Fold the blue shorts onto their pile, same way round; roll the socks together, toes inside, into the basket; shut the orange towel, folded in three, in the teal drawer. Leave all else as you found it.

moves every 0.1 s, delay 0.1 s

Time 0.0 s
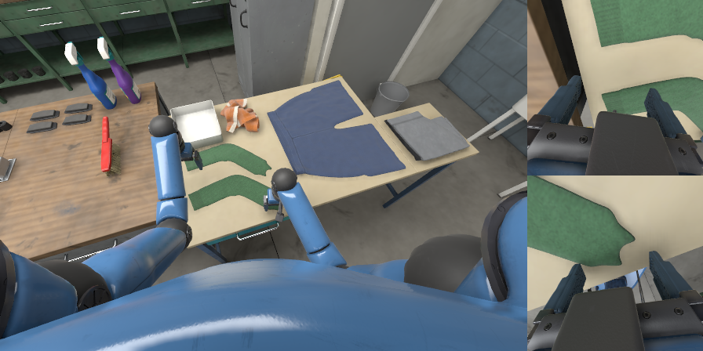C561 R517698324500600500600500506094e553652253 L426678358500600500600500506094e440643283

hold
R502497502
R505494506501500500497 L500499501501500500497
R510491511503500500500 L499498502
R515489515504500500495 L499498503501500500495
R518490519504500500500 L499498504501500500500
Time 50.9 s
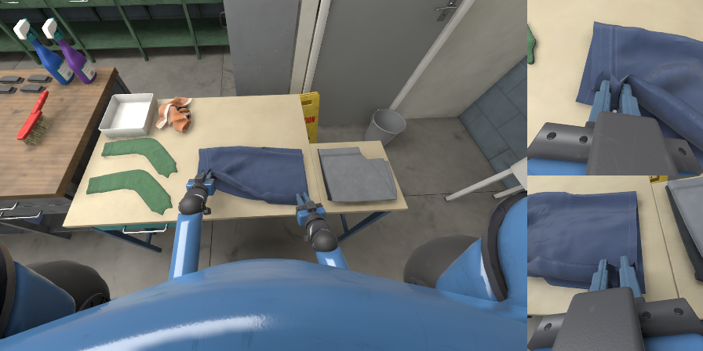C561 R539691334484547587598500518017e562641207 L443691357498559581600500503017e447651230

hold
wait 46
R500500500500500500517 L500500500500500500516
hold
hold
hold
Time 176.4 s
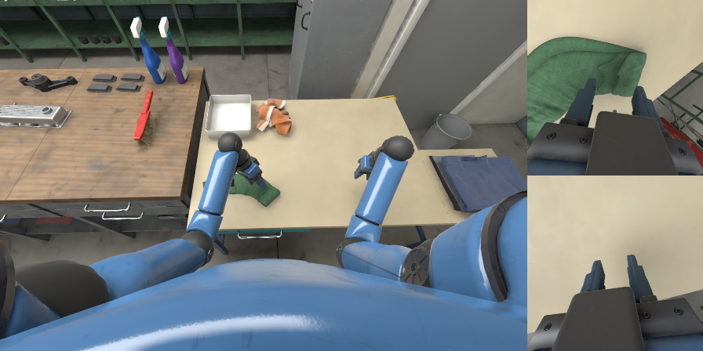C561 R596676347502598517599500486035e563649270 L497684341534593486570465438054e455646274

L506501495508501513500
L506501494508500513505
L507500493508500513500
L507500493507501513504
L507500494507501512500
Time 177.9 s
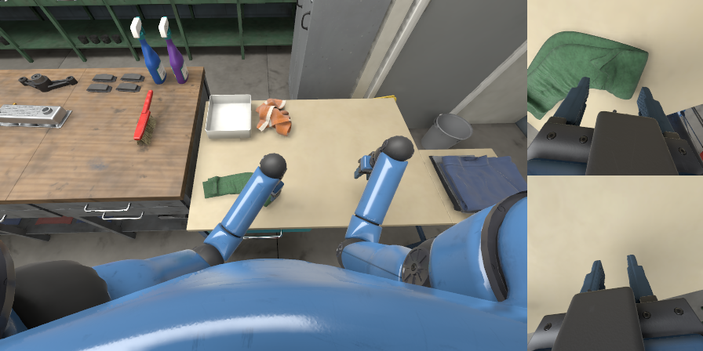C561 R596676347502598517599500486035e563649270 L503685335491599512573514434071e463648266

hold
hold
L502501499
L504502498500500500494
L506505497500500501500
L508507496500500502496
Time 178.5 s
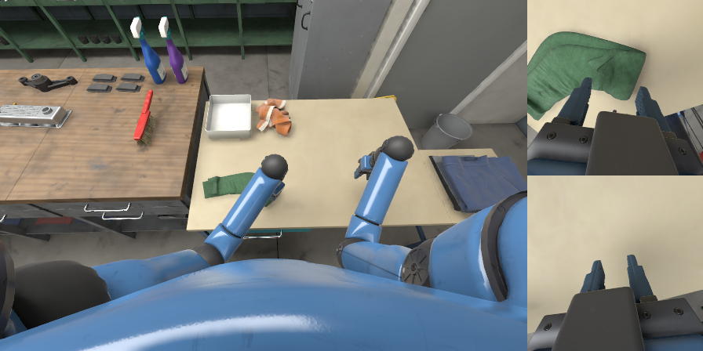C561 R596676347502598517599500486035e563649270 L505686335491599511573514433065e463648266

L507508496500500502500
L505510497500500502500
L503512499
L501512499
L499512500
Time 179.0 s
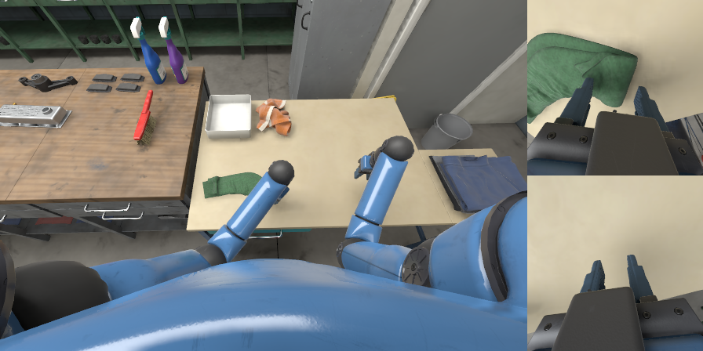C561 R596676347502598517599500486035e563649270 L507691333488599511573517433061e464647266

L499511500
L499508501
L499505501
L500502500
hold
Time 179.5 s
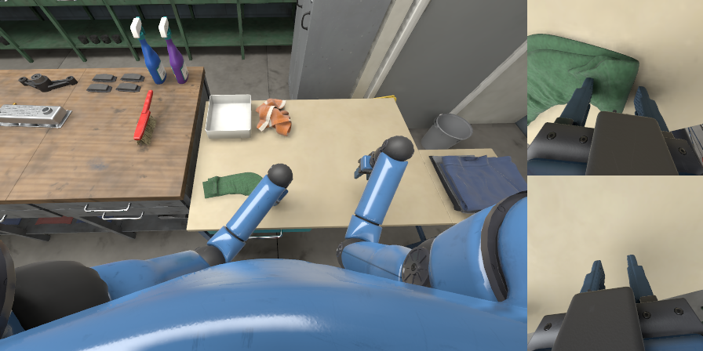C561 R596676347502598517599500486035e563649270 L507696334488599511573517433061e464648266

L500500500
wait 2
L500501500
L500502500
L499502500
hold
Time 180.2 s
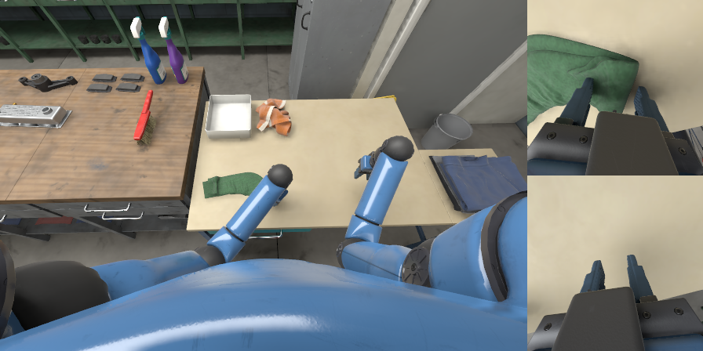C561 R596676347502598517599500486035e563649270 L507697334488599511573517433061e464648265

L500501500
L500501500500499501493
L499501501
L499501501501500501486
L498501502
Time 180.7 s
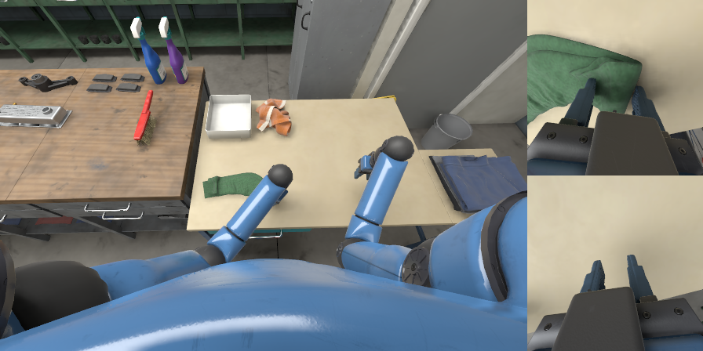C561 R596676347502598517599500486035e563649270 L507697334487598511573517434048e464648266

L498500502501500500490
L498501502501500501490
L498501501501500501495
L498501502
L497501502500500501490
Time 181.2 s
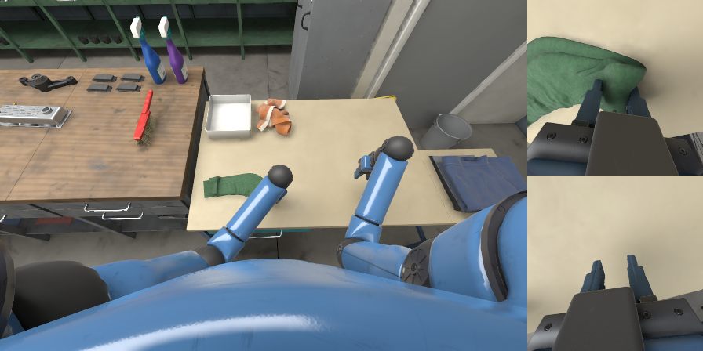C561 R596676347502598517599500486035e563649270 L506697335486598513573519434038e464648266

L497501502
L497501503501500501490
L497501502501500500490
L498502501501500500490
L498501502501499501490
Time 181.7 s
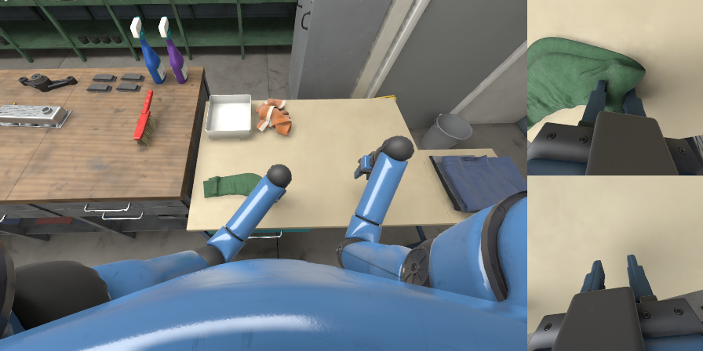C561 R596676347502598517599500486035e563649270 L505697336485598514572521434027e464648266

L498501502500500501490
L498502501500500501491
L498502502500500500491
L497502502500500500491
L498502501500500501495
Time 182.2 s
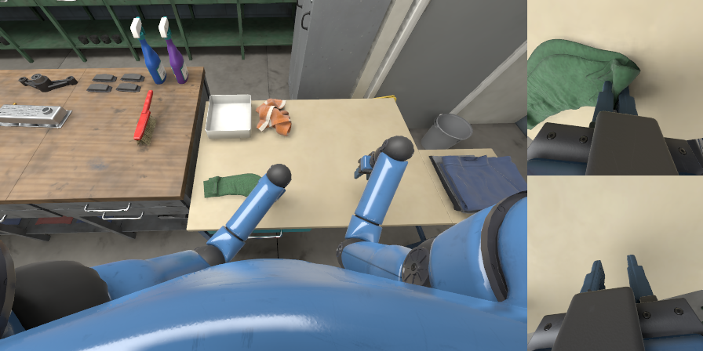C561 R596676347502598517599500486035e563649270 L504697337483597515572522435011e464648266

L498502501500500501495
L499502501500500500495
L499502500500500500495
L499502500
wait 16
L499500501499500498500
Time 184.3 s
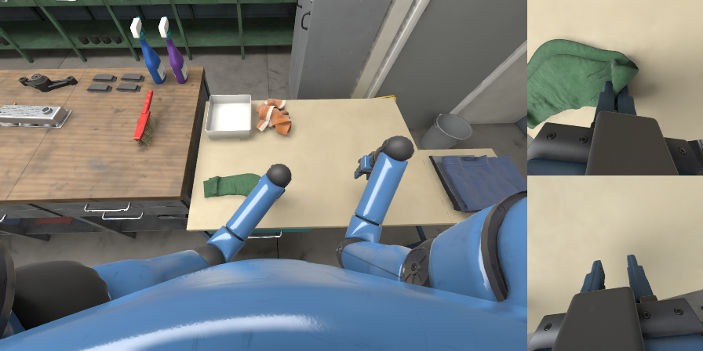C561 R596676347502598517599500486035e563649270 L503697337482597515572523435009e464648266

L499499501498499496500
L498496501496499494500
L498493501495499492500
L498492502494499491500
L498491503493499490500
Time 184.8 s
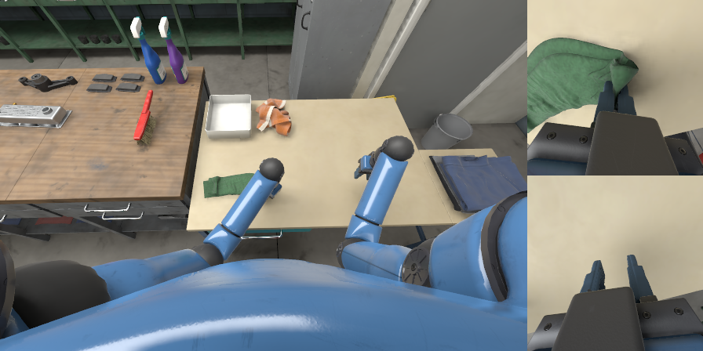C561 R596676347502598517599500486035e563649270 L502695337492599509575511435009e462648267

L498491503492499489500
L497492502492499489500
L497494502493499489500
L497496503493498489500
L496497503493497490500
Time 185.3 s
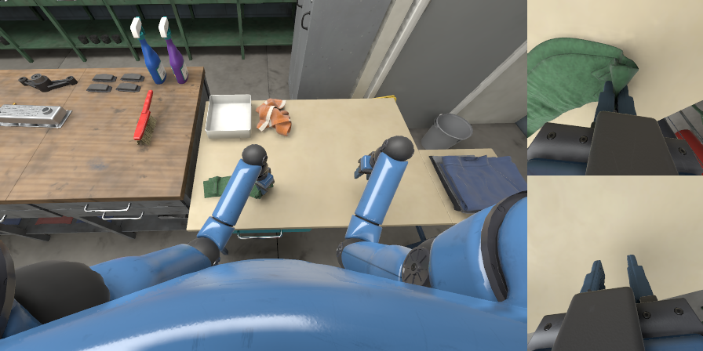C561 R596676347502598517599500486035e563649270 L501691339513599495576487436008e460647271

L495497503493496490500
L495497504493496489500
L495497504494496489500
L494498504494495490500
L494498504493495489500
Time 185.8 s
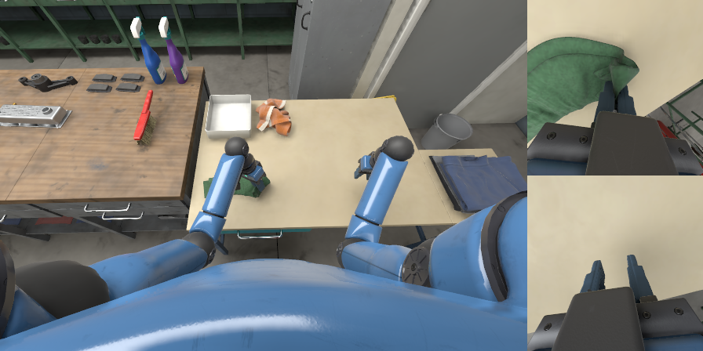C561 R596676347502598517599500486035e563649270 L498690341533593484575464445008e456646274

L495498504493496489500
L495498504494496490500
L494498504494496490500
L494499503493496489500
L494500503493496489500
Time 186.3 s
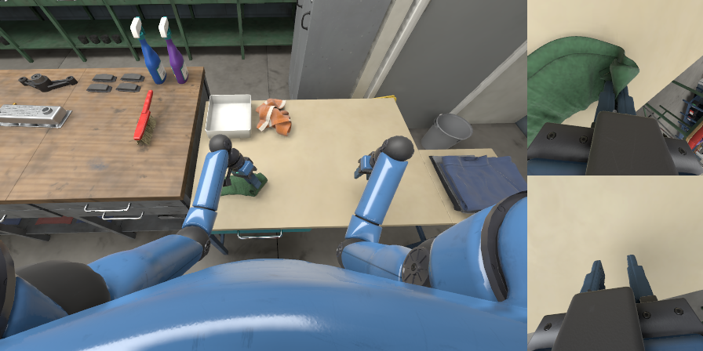C561 R596676347502598517599500486035e563649270 L495689343552582476570443457008e452645278

L495502503494496489500
L495503503494496490500
L494504503493496490500
L495504502494496490500
L496504502495497492500
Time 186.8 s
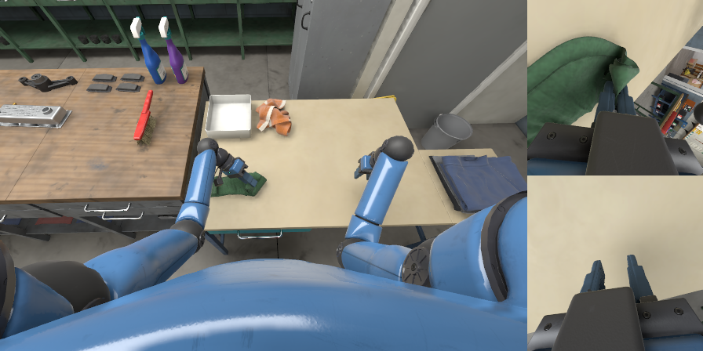C561 R596676347502598517599500486035e563649270 L492690345569566471559425470008e448644282

L496503501496498494500
L497502501498499496500
L499501500499499498500
hold
hold
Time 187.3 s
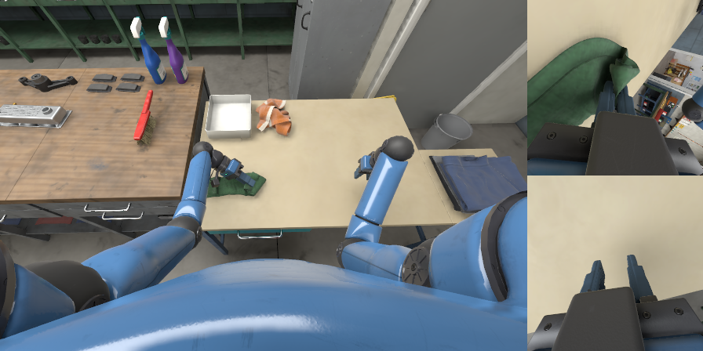C561 R596676347502598517599500486035e563649270 L491692346575559470553419476008e446643284

hold
hold
hold
L500500500
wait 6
L500500500500500500508
L499501500500500500510
L499501500500500500506
L499501500500500500510
hold
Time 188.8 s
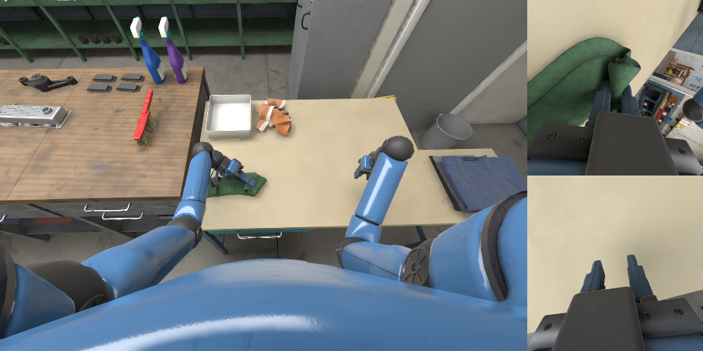C561 R596676347502598517599500486035e563649270 L490692346575559470554419476018e446643285

L499501501
L497500501
L495499502
L492498503
L489497504
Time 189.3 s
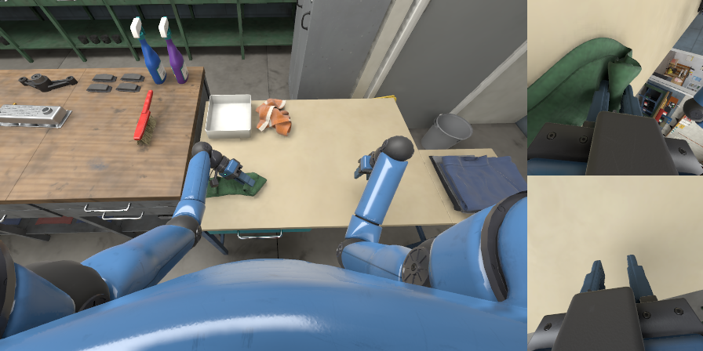C561 R596676347502598517599500486035e563649270 L489692346575559470554419476020e446642285

L487496505
L486494506
L485493506
L487492505500500500504
L492491503502499504500
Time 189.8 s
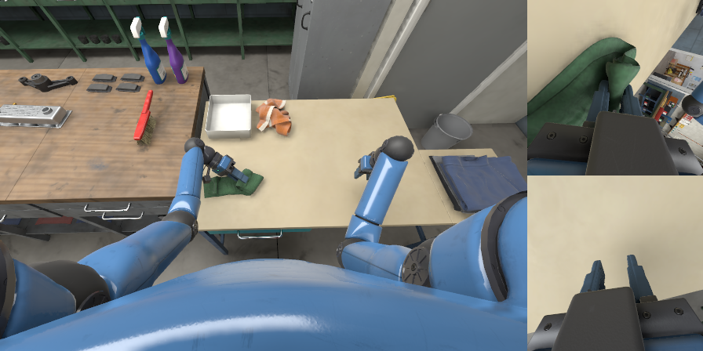C561 R596676347502598517599500486035e563649270 L482690349575559471554419476020e443641288

L497492502505498508511
L501493500506498510500
L502492499507498511506
L503491498507497512500
L504492498507497512507
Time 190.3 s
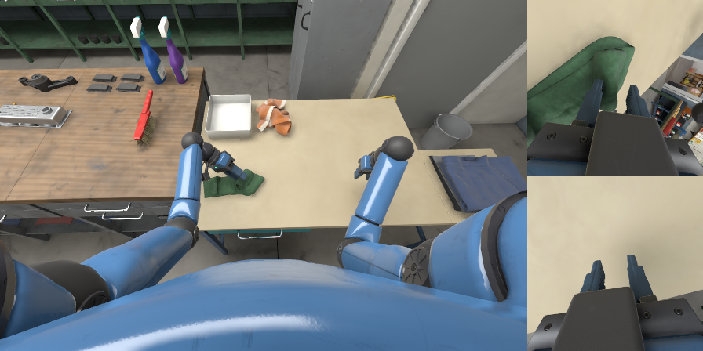C561 R596676347502598517599500486035e563649270 L480685350567571479565430471038e445643283

L505494498508498512500
L506495498508498512506
L505497498507497512500
L505498498506498512504
L505500498505499513500
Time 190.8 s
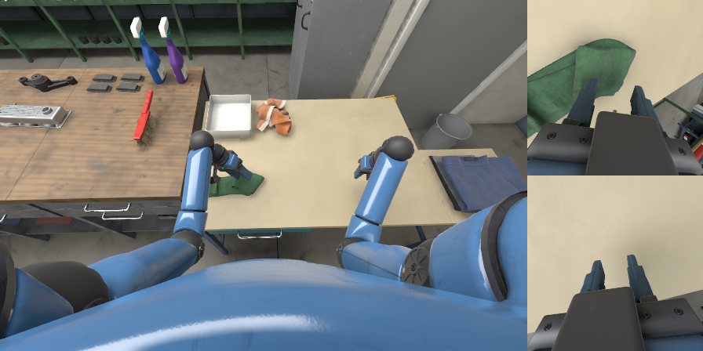C561 R596676347502598517599500486035e563649270 L483682349549587494581452466051e449647275

L505501498504500514504
L505501497503500514500
L505501497503501514503
L505501497503501514500
L506501497503500514504
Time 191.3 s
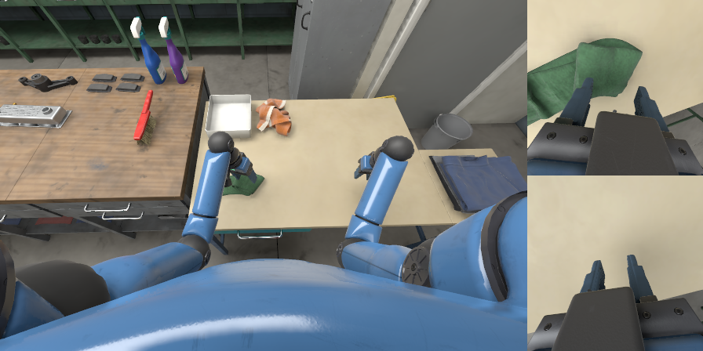C561 R596676347502598517599500486035e563649270 L485683348524597501590478463062e453647272

L507502497502500514500
L507502497502501514503
L506501498503501513500
L506501498503500511500
L505501498502500508500
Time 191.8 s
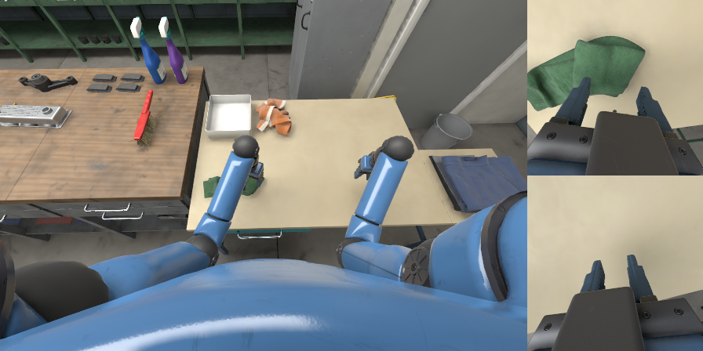C561 R596676347502598517599500486035e563649270 L489683347498600506592505462069e459647272

L503501499501500505500
L501500499500500503500
hold
L500500500
hold
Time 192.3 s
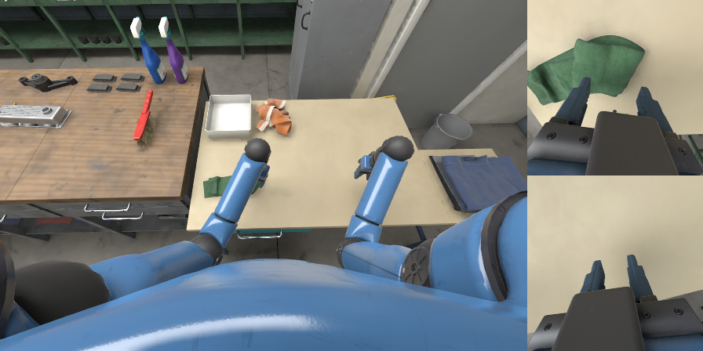C561 R596676347502598517599500486035e563649270 L490684346488599508592514462069e461646273

L499500500
L496500502500500499500
L492500505499500499496
L488501508499500498500
L484501510499500497490
L482502511498500497500
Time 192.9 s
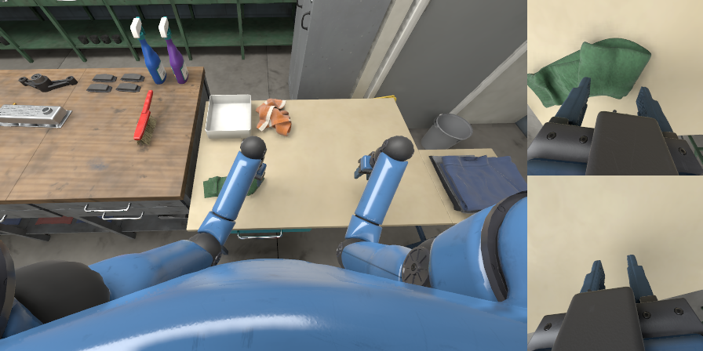C561 R596676347502598517599500486035e563649270 L487684348490599507592512462069e460646274

L482504512497500497485
L484505511498500497500
L487506508498500497494
L491507506498500497500
L494507504498500497500
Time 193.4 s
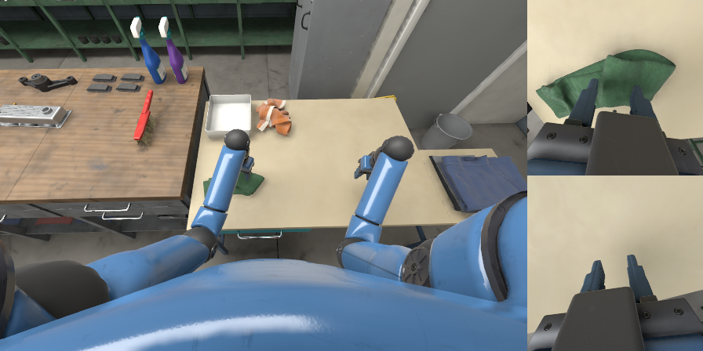C561 R596676347502598517599500486035e563649270 L478687354496600503592504462048e457645278

L496509502498500497500
L499512501
L500514500
L500514499
L500512500
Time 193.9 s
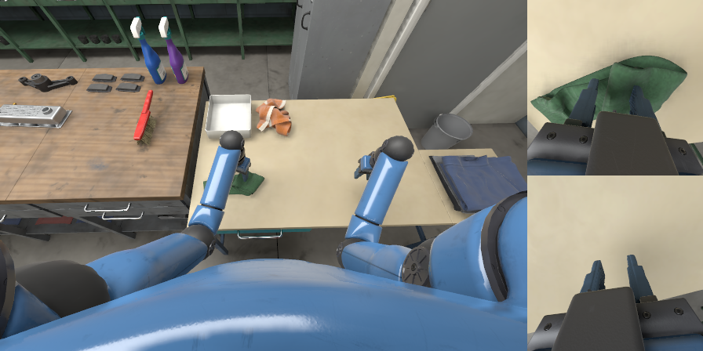C561 R596676347502598517599500486035e563649270 L477693355500600500592500462048e456645279

L500509500
hold
hold
hold
hold
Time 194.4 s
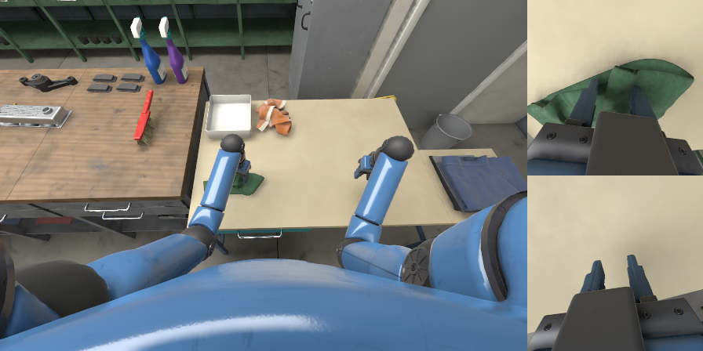C561 R596676347502598517599500486035e563649270 L477696356500600500592500462047e456645279

L501502499500500500493
L502502498500500500487
L502503498
L502503498500499501482
L502503498
L502503499499500500490
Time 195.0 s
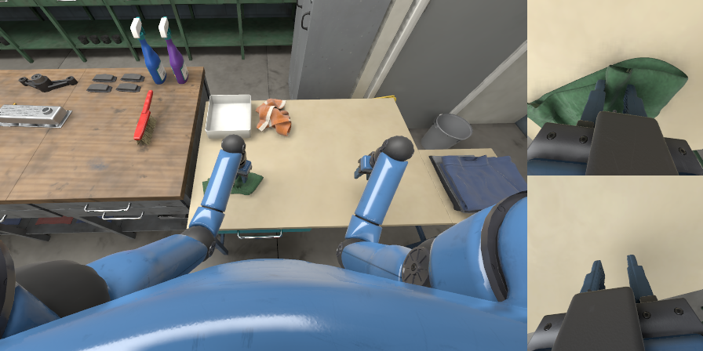C561 R596676347502598517599500486035e563649270 L478696355500600500593500462029e456645278

L502503498
L501503498500500501496
L502503498
L502503498500500500493
L502503498
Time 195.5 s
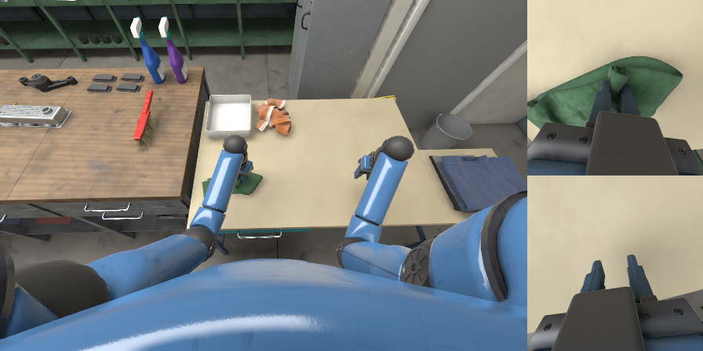C561 R596676347502598517599500486035e563649270 L479696355500600500593500462011e456645278

L501504498500500501496
L502504498
L502504498
L502504498499500500500
L502504498
